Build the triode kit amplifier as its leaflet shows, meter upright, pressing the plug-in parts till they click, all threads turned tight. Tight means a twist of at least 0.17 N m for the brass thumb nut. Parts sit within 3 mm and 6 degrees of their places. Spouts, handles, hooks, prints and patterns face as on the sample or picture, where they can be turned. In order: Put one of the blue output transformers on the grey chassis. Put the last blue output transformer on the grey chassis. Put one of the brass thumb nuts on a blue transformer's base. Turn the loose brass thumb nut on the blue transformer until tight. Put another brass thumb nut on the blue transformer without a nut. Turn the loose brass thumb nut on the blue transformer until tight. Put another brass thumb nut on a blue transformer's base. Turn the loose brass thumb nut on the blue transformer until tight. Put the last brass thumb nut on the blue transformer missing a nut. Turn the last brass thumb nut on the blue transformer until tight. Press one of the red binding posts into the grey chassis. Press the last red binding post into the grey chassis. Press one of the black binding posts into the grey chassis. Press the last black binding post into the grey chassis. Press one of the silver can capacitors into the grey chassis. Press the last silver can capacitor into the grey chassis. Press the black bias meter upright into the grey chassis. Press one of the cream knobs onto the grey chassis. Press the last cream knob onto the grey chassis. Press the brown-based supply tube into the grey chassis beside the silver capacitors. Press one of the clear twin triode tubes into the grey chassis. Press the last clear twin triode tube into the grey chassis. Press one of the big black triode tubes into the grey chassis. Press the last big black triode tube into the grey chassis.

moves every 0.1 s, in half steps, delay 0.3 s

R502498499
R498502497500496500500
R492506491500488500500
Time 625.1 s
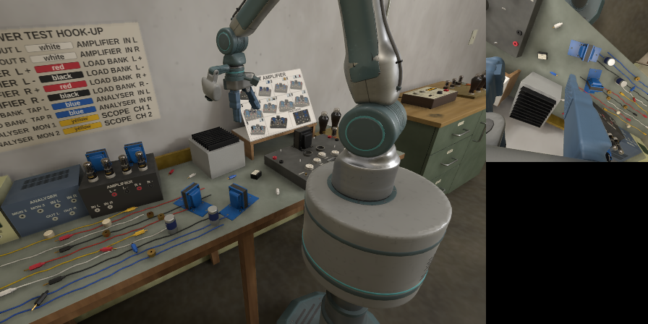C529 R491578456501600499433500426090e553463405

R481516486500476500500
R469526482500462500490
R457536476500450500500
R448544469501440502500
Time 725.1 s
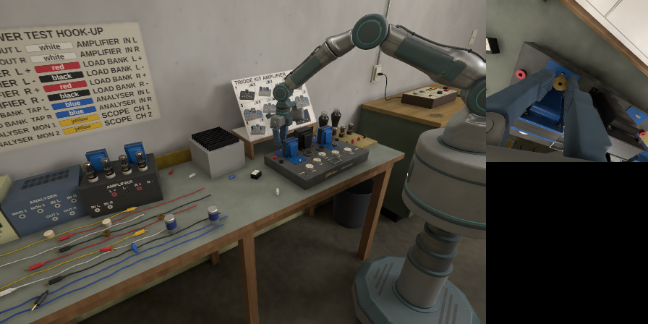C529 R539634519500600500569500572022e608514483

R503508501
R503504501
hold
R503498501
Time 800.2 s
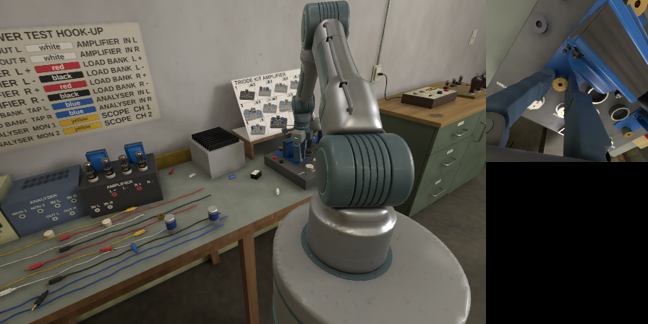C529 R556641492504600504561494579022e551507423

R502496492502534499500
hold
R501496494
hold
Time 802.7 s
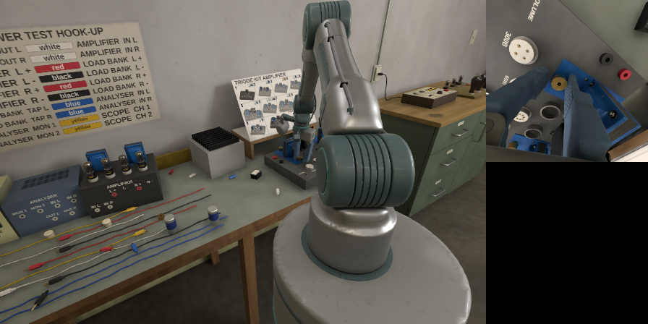C529 R551640492495600504417493556032e551507423

R503498483499392498500
R504496485499396498500
R506496491500414500500
R508498494500436500480
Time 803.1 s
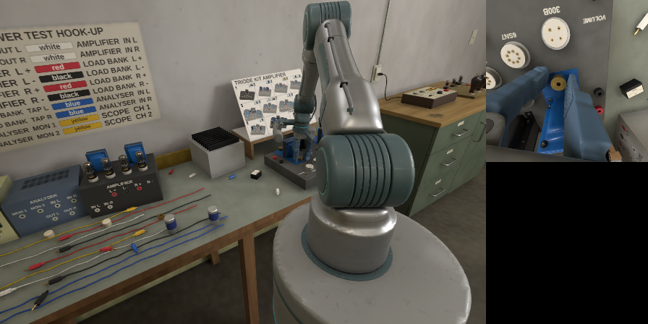C529 R550640489493600499402493479032e552507423

R507498496500466500500
R505498497499488498500
R503498498
R503498498500502500500
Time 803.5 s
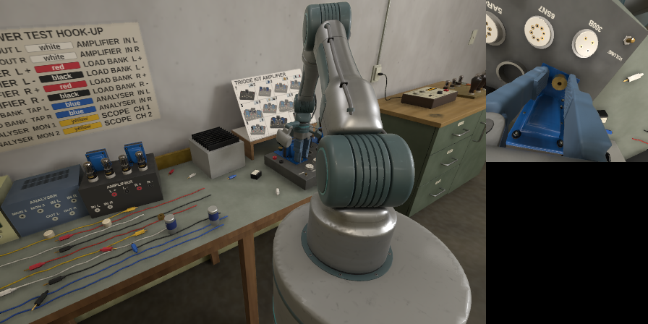C529 R552640488495600495431493428029e552508424

hold
R502498499500506500500
R500498500500524500500
R498498501500550500500
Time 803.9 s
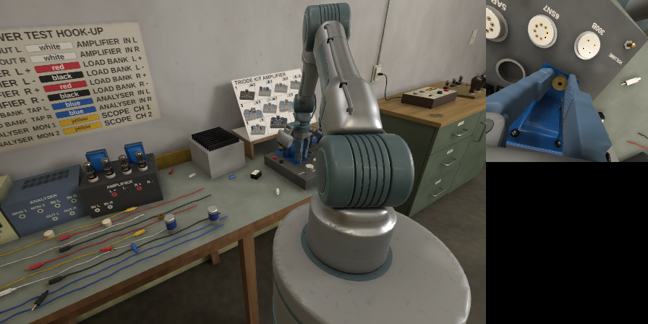C529 R552640488495600495431493428024e552508424

R498498504500578500500
R499498506500598500500
R500498507501608502500
R503498508501610502500
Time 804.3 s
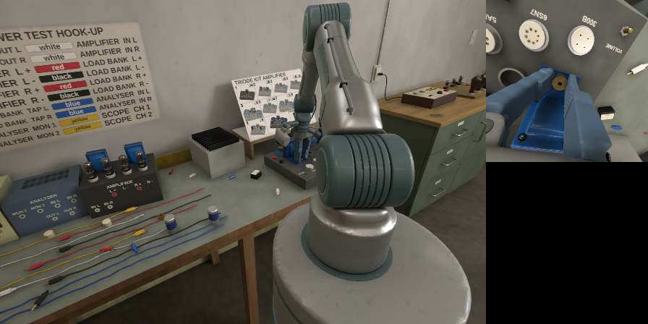C529 R551640488494600496416493447024e552508424

R504498507501610502500
R506498506501610502500
R508498504501610502500
R509498503501610502500
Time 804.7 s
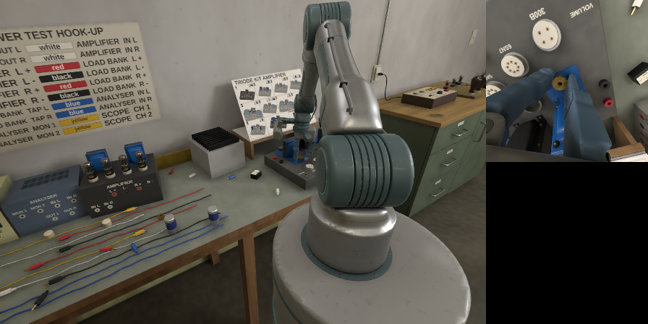C529 R551640491493600501402493521024e552507424

R511498502503612501500
R512498499503612501500
R512498497503610501500
R511498495503610501500
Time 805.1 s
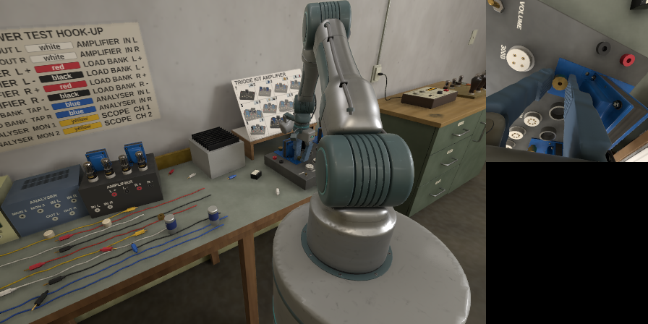C529 R552640493497600505447494585024e551507423

R510498493503610501500
R511498491503610501500
R509498489503610501500
R507498488503606501500
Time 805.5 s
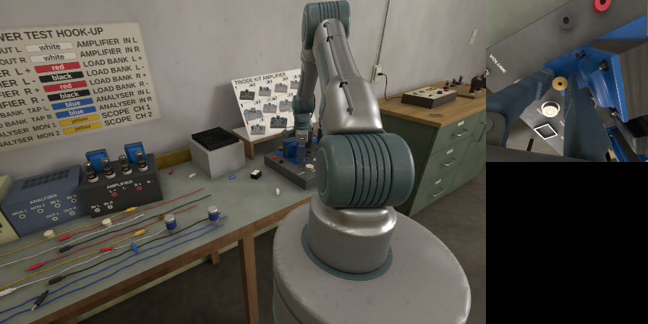C529 R555640493503600505534494594024e551507423

R505498489502588499500
R503498491502566499510
R500498493502538499508
R499498496
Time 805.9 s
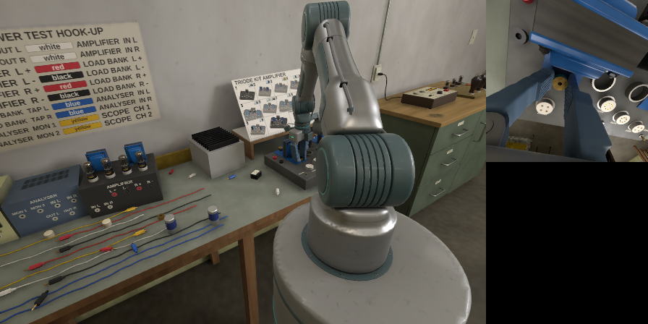C529 R557640492505600503585494552024e551507423

hold
R498498497500498500500
R500498500500478500500
R501498504500452500500
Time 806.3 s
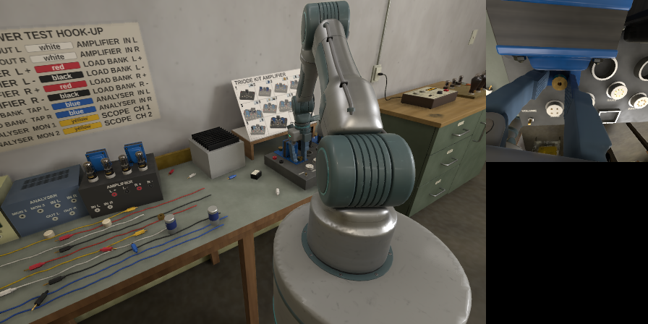C529 R557640491507600502595493531032e550507423

R497498507499424498500
R494496506499404498500
R490496507500394500500
R489496505503392501500
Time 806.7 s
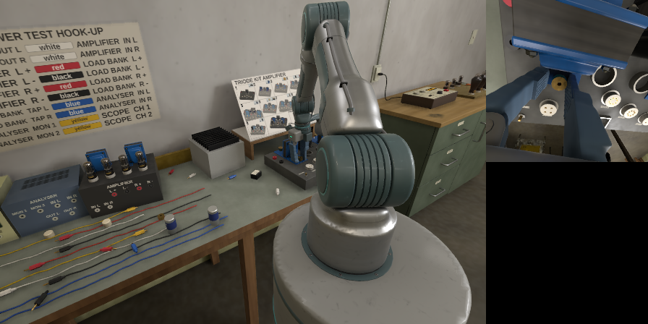C529 R557641492506600503584493554032e551507424

R488496501502392499500
R487496499500392500500
R486498497500392500500
R487498494500392500500
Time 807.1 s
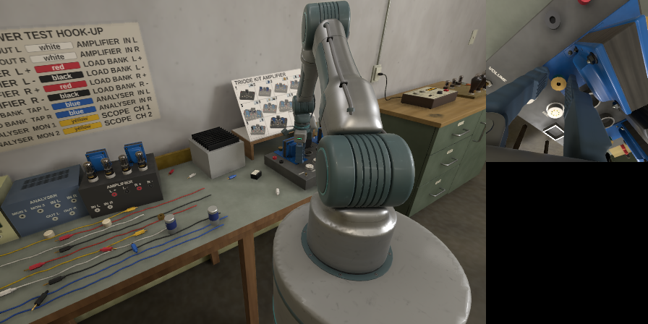C529 R555641493502600507522493597032e551507423

R488496489500392500500
R489496488500394500500
R493498486500394500500
R493498486500392500500
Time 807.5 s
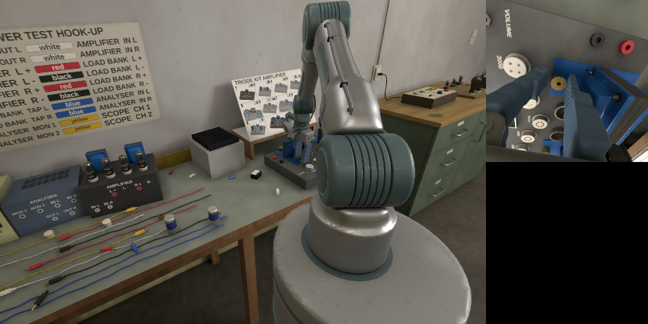C529 R552641493496600505437493577032e551507423

R497496485500392500500
R499496484500392500500
R503498483499392498500
R504498485499396498500
